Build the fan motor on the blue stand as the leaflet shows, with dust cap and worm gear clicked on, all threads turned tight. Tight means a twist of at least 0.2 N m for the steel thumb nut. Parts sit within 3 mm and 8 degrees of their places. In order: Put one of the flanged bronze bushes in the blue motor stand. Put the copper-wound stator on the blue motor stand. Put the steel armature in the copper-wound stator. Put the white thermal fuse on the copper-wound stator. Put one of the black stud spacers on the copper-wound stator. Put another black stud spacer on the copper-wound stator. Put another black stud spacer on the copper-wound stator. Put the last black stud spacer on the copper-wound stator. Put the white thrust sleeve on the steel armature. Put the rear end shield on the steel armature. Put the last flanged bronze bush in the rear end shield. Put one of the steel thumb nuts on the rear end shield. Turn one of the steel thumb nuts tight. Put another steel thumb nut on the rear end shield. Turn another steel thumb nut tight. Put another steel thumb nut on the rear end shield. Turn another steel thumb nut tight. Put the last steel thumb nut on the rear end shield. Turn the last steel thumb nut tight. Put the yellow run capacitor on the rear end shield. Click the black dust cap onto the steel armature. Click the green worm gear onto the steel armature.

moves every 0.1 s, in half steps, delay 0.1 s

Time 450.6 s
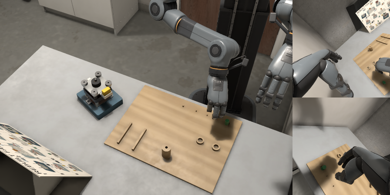C550 R562737432499600500487500401024t517527624i525567624m506567624r487540567e514697531 L585681408501600501556499583096t517513622i529394623m506393625r482393621e646692473

R534516490499498498500
R513510497
hold
R499500502500500500500
R500500500
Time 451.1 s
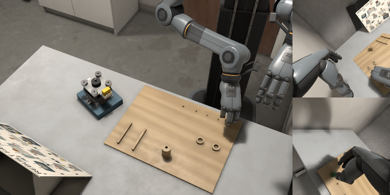C550 R571740430500600500490500401024t517527624i525567624m506567624r487540567e520698527 L585681409501600501556499583096t517513622i529394623m506393625r482393621e646692473

R500502500
R499508502
R498518506
R498532508
R498540508
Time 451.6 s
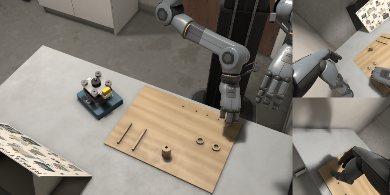C550 R571742430500600500490500401024t517527624i525567624m506567624r487540567e520698528 L585681408500600501556499583096t517513622i529394623m506393625r482393621e646692473

R497536503
R499524502e496498499
R500512500
hold
hold
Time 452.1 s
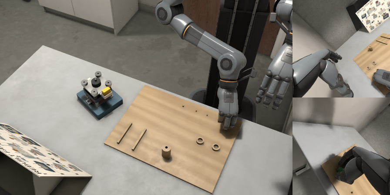C550 R570750431500600500490500401024t517527624i525567624m506567624r487540567e519698529 L585681408500600501556499583096t517513622i529394623m506393625r482393621e646692473

Rt500505500i500498500m500497500 L500500500
Rt500507500i500496500m500495500
Rt500507500m500495500
Rt500506500i500496500m500495500
Rt500506500i500496500m500495500
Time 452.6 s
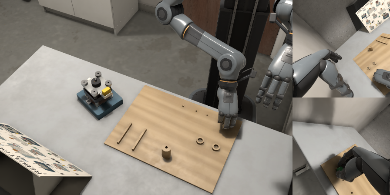C550 R570750431500600500490500401013t517533624i525563624m506562625r487540567e519698529 L585681408500600501556499583096t517513622i529394623m506393625r482393621e646692473

Rt500506500i500496500m500495500
Rt500501499m500499500
Rt501507497i500498499m500498498r500500499
Rt502513495i500495498m500495497r500500497
Rt502517494i499493498m500493497
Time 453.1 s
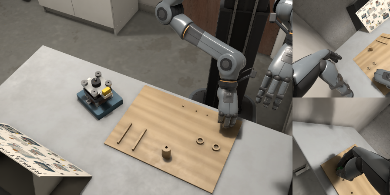C550 R570750431500600500490500401007t517537624i525561625m506559624r487540566e519698529 L585681408500600501556499583096t517513622i529394623m506393625r482393621e646692473

Ri499493498m500493497r500500497
Rr500500497
Rt501514495i499492497r500500497
Rr500500497
hold
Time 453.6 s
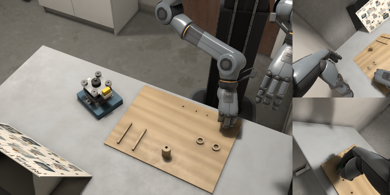C550 R570750431500600500490500401005t516538623i525560624m506559624r487540561e519698529 L585681408500600501556499583096t517513622i529394623m506393625r482393621e646692473

Rt502514495r500501497
hold
hold
R500488500r500501499
R498472501
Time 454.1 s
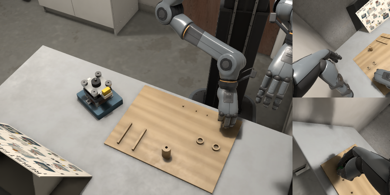C550 R570750431500600500490500401005t516538623i525560624m506559624r487541558e519698529 L585681408500600501556499583096t517513622i529394623m506393625r482393621e646692473

R486458505500502500500
R468450510500506500500
R443454518500512500500
R423460525500520500500
R410468528500526500500e470488544
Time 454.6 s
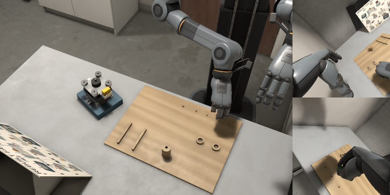C550 R561738434500600500483500401005t516538623i525560624m506559624r487542557e516697532 L585681408500600501556499583096t517513622i529394623m506393625r482393621e646692473

R403474528500530500500e472486544
R401478529500530500500e477484548
R401478529499530502500e481484549
R401480529499530502500e482484545
R401480529500530500500e485484541
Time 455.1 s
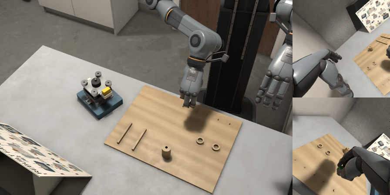C550 R535732441500600499457499410005t516538623i525560624m506559624r487542557e509693545 L585681408500600501556499583096t517513622i529394623m506393625r482393621e646692473

R401480529500530500500e488484538
R401480529499532502500e490484537
R403480530499532502500e492484531
R401480529499530502500e492486529
R401480529499530502500e493488525
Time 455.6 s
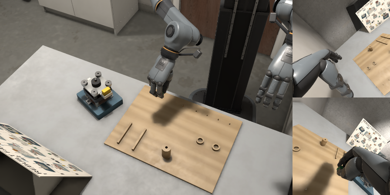C550 R508726449501600498433499426005t516538623i525560624m506559624r487542557e505689556 L585681408500600501556499583096t517513622i529394623m506393625r482393621e646692473

R401480529499530502500e494488521
R401480529499530502500e494490515
R401480529499532502500e495492511
R401480529499532502500e495494505
R403480530499530502500e491494502
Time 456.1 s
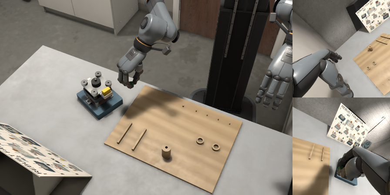C550 R483722456499600497416498445005t516538623i525560624m506559624r487542557e504686561 L585681408500600501556499583096t517513622i529394623m506393625r482393621e646692473

R405482530500528500500
R405482529500528500500
R415486525499522502500
R428492520499514502500
R450500516499508502500
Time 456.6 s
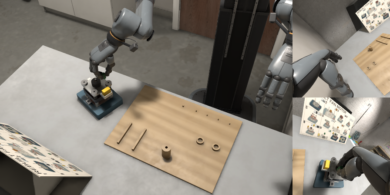C550 R455717464499600497405498469005t516538623i525560624m506559624r487542557e501684560 L585681408500600501556499583096t517513622i529394623m506393625r482393621e646693473

R471506509
R486506505e495494505
hold
hold
Rt502513495m500492496r500501499
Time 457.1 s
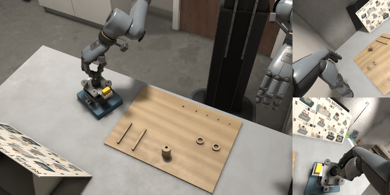C550 R449718466498600497404497472005t516538623i525560624m506559624r487542557e500683560 L585681408500600501556499583096t517513622i529394623m506393625r482393621e646693473

hold
R499502496502500501500
R498504493
R497506495
R499510498
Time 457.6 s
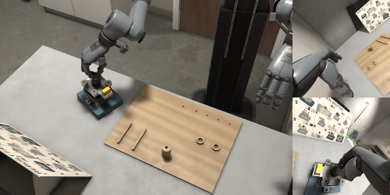C550 R449718465498600498404497472005t517538623i525560624m506558624r486543556e500683559 L585681408500600501556499583096t517513622i529394623m506393625r482393621e646693473

R500510500
R502510501
R501512502
R500500500
R499498502
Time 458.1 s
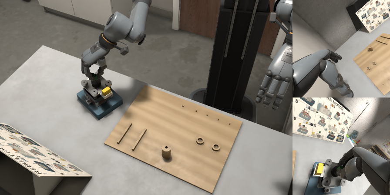C550 R449720465497600498404497471005t517538623i525560624m506558623r486543556e500684559 L586680409500600501556499583096t517513622i529394623m506393625r482393621e646693473

hold
hold
Rt502514496m500494498
hold
hold
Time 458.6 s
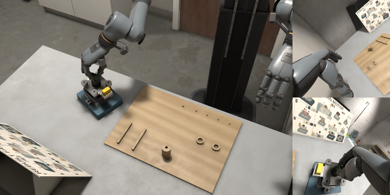C550 R449720465498600498404497472005t517538623i525560624m506558624r486543556e500684559 L585681409500600501556499583096t517513622i529394623m506393625r482393621e646693473

R500498500
R500494500
R498494501
hold
R498504499
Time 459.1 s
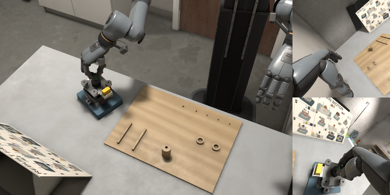C550 R449719465498600498404497472005t517538624i525560624m506558624r486543556e500684559 L585681408500600501556499583096t517513622i529394623m506393625r482393621e646693473

R498510499
R500512500
R500512500
R500510500
R500508500
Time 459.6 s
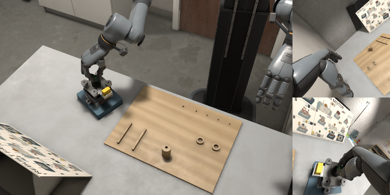C550 R448721465498600498404497472005t517538624i525560624m506558624r486543556e500684559 L585681408500600501556499583096t517513622i529394623m506393625r482393621e646693473

R502504501
hold
hold
hold
R500506500t503522490i499488495m500489494r500500501
R500510500t504528487i499485494m500486493
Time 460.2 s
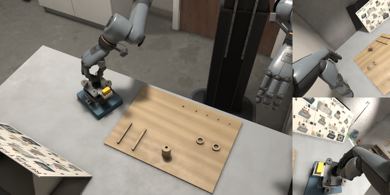C550 R449722465498600498404497472005t517538624i525560624m506558624r486543556e501684559 L585681408500600501556499583096t517513622i529394623m506393625r482393621e646693473

R500516500t504528487i499484494
R500520500t504528487m500486493r500500499
R499524502
R499528502
Rt504530485i499486494
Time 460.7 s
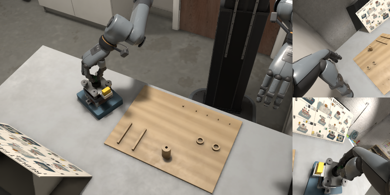C550 R449723465496600497404496471003t517539623i525559624m506558624r486543556e501684559 L586680409500600501556499583096t517513622i529394623m506393625r482393621e646693473

hold
hold
hold
R498528501t505532483i499483494m500484492
R498532501t506535481i499482493m500482491
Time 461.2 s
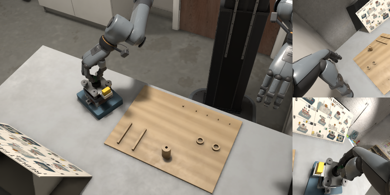C550 R449723465496600497404495471003t516540623i525560624m506558624r486543556e501685559 L586680409500600501556499583096t517513622i529394623m506393625r482393621e646693473

R498538501t506535480
R499540502i498481492
R499540502
R498542501
R498544501
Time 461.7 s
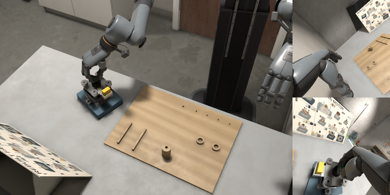C550 R449723465495600497404494471002t516541622i525560624m506558624r486543556e501685559 L586680409500600501556500583096t517513622i529394623m506393625r482393621e646693473

R498546501
hold
hold
hold
R498540501
R498532501
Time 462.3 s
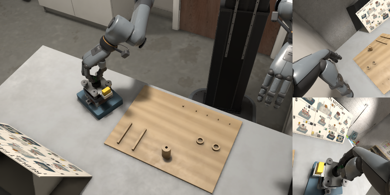C550 R449723465495600497404494471002t516540622i525560624m506558624r486543556e501685559 L587680409500600500556500583096t517513622i529394623m506393625r482393621e646693473

R498526501
R498520501
R498514501
R498508499
R498508499
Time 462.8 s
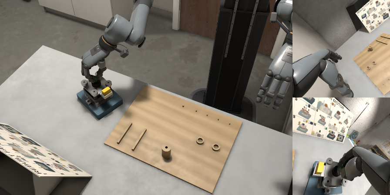C550 R449723465497600498404496471002t516541622i525560624m506559624r486543556e501685559 L586680409500600501556499583096t517513622i529394623m506393625r482393621e646693473

hold
hold
R498502499
R498498499
hold
hold
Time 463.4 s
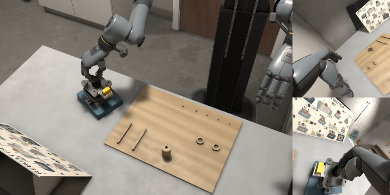C550 R448723465498600498404497472002t516540622i525560624m506558624r486543556e501685559 L585681408500600501556499583096t517513622i529394623m506393625r482393621e646693473

hold
Rt503519492i499490497m500490496
Rt500499500i500499500m500499500
Ri500501500m500501500
R500500500t500499500i500501500m500502500
Rt500500499i500502500m500502500
Rt500499500i500503500m500503500
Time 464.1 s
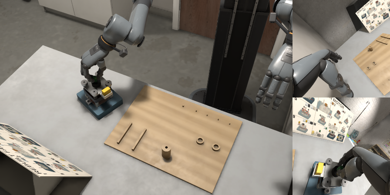C550 R448722465498600498404497472007t516537623i525561624m506560625r486543556e501685559 L585681408500600501556499583096t517513622i529394623m506393625r482393621e646693473

Rt500493500i501506500m500505500r500498504
Rt501491501i501506500m500505500r500497506
Rt501494500i500502500m500502500r500498507
Ri500498500r500499506
Ri500496500m500499500r500500504
Rr500500503
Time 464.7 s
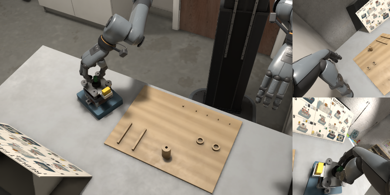C550 R448722465498600498404497472021t517529623i525567624m506565625r487540564e501685559 L585681408500600501556499583096t517513622i529394623m506393625r482393621e646693473

Rt500500501i500499500
hold
R500494500
R500482500
R500460500
R500434500
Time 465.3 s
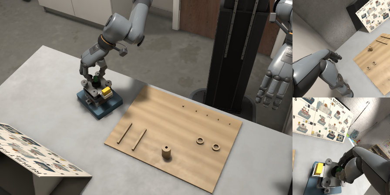C550 R448722465498600498404497472019t517529624i525565624m506565625r487540567e501684559 L585681408501600501556499583096t517513622i529394623m506393625r482393621e646693473

R500418500e475484491
R501414498
R501426498
R500450500
R500472500
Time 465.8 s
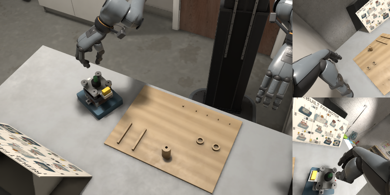C550 R448701465498600498404497472019t517529624i525565624m506565625r487540567e496681556 L585681408500600501556499583096t517513622i529394623m506393625r482393621e646693473

hold
hold
hold
hold
hold
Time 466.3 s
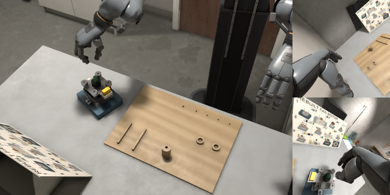C550 R448698465498600498404497472019t517529624i525565624m506565625r487540567e495681555 L585681408500600501556499583096t517513622i529394623m506393625r482393621e646693473

hold
hold
hold
hold
hold
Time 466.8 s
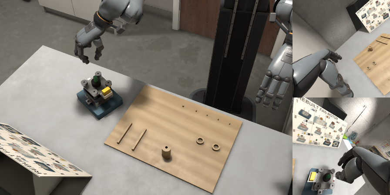C550 R448698465498600498404497472019t517529624i525565624m506565625r487540567e495681555 L585681408500600501556499583096t517513622i529394623m506393625r482393621e646693473

done
